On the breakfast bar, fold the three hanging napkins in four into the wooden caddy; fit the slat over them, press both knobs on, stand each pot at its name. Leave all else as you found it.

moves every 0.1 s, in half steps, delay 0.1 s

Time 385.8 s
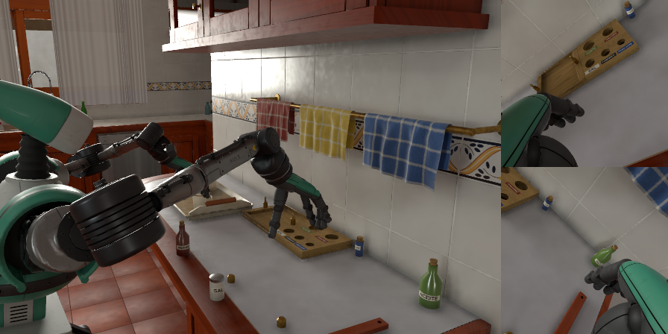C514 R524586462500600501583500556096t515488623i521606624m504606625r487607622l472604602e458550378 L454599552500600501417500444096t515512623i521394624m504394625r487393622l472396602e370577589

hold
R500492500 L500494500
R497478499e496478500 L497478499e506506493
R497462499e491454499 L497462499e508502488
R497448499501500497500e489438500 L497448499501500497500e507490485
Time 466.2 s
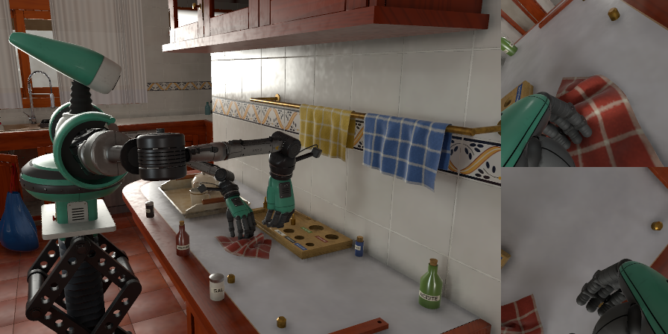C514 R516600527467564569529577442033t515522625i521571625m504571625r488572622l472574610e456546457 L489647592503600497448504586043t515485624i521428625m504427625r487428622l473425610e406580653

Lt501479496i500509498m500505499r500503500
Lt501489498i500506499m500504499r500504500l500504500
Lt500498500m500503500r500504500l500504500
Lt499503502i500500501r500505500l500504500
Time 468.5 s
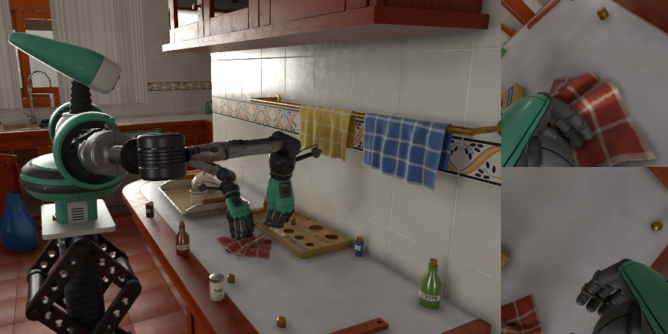C514 R516600527467564569529577442033t515522625i521571625m504571625r488572622l472574610e456546457 L487647592500600501453500588029t515476625i521432625m504432625r487432622l472430610e407579652

Lt503471489i499514496m500506498r500504500l500504500
Lt501485495i500509498l500503499
Lt501491497i500508498m500504500r500503500l500503499
Lt502483492i500513496m500506499r500503500l500503500
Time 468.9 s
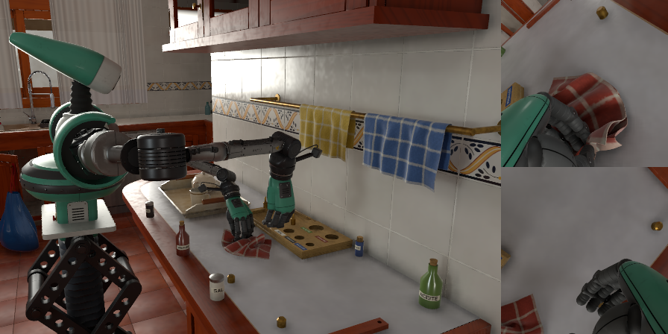C514 R516600527466564569529577442033t515522625i521571625m504571625r488572622l472574610e456546457 L487648592500600501453500588000t517454618i520441623m504438623r487437622l472434609e407579652

Lt502481490i499515495m500507498r500504500l500503500
Lt502481489i499516494l500503500
Lt502480489i499517494m500505499r500503500l500504500
Lt503480489i500518494r500503500
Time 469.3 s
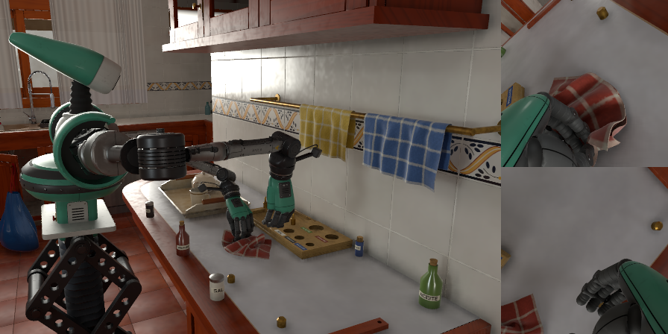C514 R516600527467564569529577442033t515522625i521571625m504571625r488572622l472574610e456546457 L487648592500600500453500588000t516453619i520441624m504443622r487441622l472438609e407579652

Lt503479489i500518493m501505499
Lt503478488i499519492m501506498r500503500l500502500
Li498520492l500502500
hold
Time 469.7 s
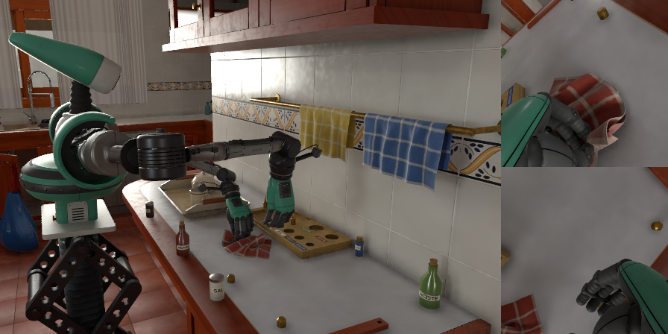C514 R516600527467564569529577442033t515522625i521571625m504571625r488572622l472574610e456546457 L487648592500600500453500588000t517452619i521441624m504444623r487444622l472441609e407579652

Lt504478488r500501500l500502500
Li500521492m500506498r500501500
Lt504477487
Li499522491r500501500l501501500
Lt503476486m500507497r500502500l501501500
